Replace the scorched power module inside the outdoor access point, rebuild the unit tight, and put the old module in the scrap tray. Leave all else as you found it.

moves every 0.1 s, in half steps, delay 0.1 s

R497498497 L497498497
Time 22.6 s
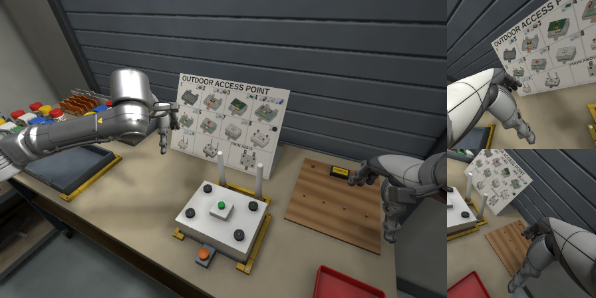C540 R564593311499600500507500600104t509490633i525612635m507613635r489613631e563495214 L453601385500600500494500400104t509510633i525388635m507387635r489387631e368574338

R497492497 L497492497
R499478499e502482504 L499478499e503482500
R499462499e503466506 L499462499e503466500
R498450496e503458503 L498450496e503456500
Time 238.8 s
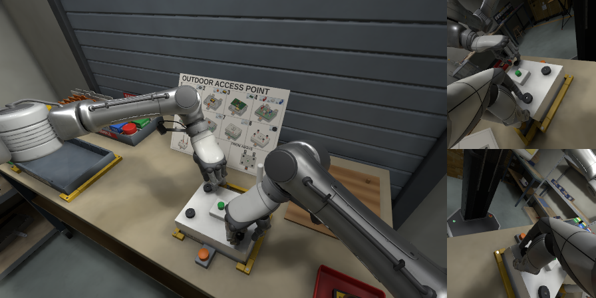C540 R506622313499600500402499481015t515530634i517576636m507547580r489543571e562579241 L481622356500600500444500583016t515471634i515423636m507453580r489457571e394561341

R450496533t500498500 L491502437e479502505
R451500479i501495499 L542500457e538496492
R478498430t500499500 L571496506
R516498430i500500499 L550496543
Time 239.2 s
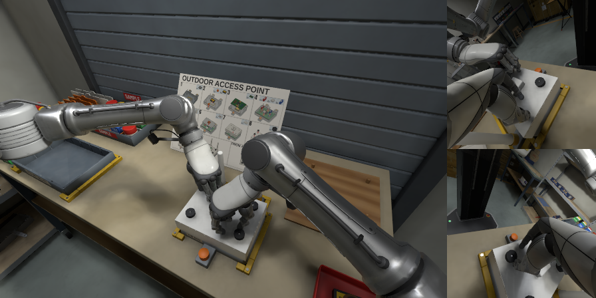C540 R497622317500600501402500481021t514523635i516572636m507547580r489543572e558580248 L481623348499600500444500583021t514477635i517427635m507453580r489457571e387561343

R547500462t502513499 L506498555t502491499
R547498517t502513498 L456496536
R519498564t501504499 L426498491t500499500
R480498566t500500499i500500501 L443500453e424504517
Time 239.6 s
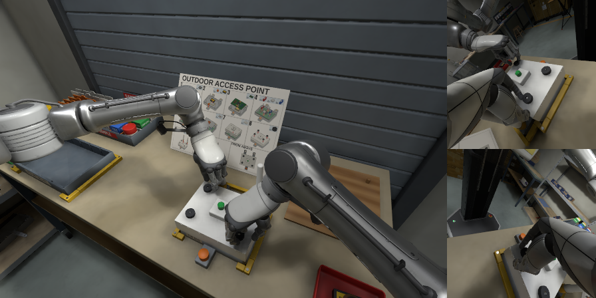C540 R506622313499600500402499481015t515530634i517576635m507547580r489543572e562579241 L481622356500600500444500583016t515471634i516424636m507453580r489457571e394561341

R450498533t499498501i499491500 L491502437i501507499e479502505
R450500478i500494500 L542500457e541500491
R478498430i500498500 L570496507i500501500
R516496430t500501500 L551496545
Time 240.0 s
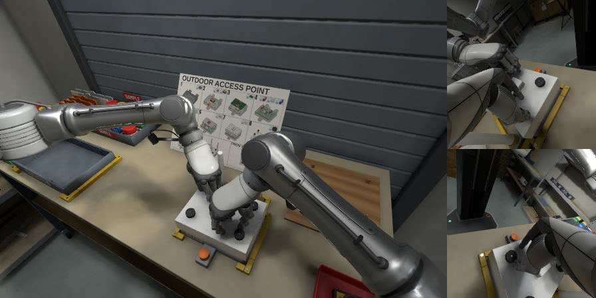C540 R497622317500600501402500481021t514522635i516572636m507547580r489543572e558581248 L481623348499600500444500583020t514477635i516427635m507453580r489457571e387561343

R548500463t502514498i500501499 L506498555t502491499
R547498517t502513498i500501500 L456496536
R516498565t501503499 L426498491t500499500e423500521
R478498564 L443500453
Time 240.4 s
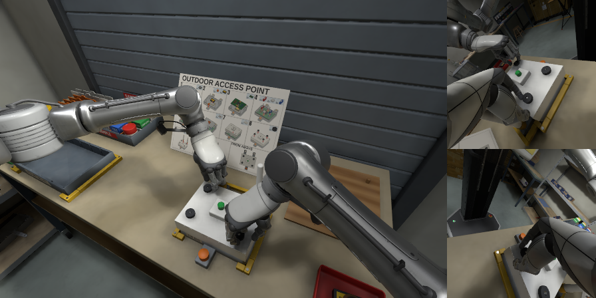C540 R506622313499600500402499481015t515530634i517575636m507547580r489543572e562579241 L481622356500600500444500583016t515471634i516424636m507453580r489457571e394561341

R450498533t500498500i499491498 L489502435t500501500
R451498479 L542498457
R478498430i500499500 L570496507
R516498430 L551496545
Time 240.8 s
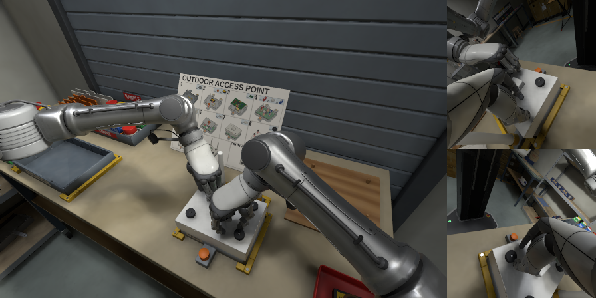C540 R497622317500600501402500481021t514523635i516572635m507547580r489544572e558581248 L481623348499600500444500583021t514477635i517427635m507453580r489457571e387561343

R547500462t502513499 L506498555t502491499
R547498517t502513499 L455496534e482494508
R516498565t501503500 L426498491t500499500
R480496566 L445500454
